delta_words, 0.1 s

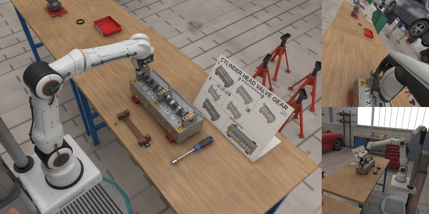R -114 1022 1113, 0 100 -1, -2 1 100, 0, tips 22 53 154, 26 78 157, 10 64 90, -14 59 80, -31 59 73. Base. Camera 1178, 0 76 65, 100 0 0

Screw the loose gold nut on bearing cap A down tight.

R down 2 near 1 cw 9 open 1t504515493i503485492m500500499r500502499l501500500 B500500500
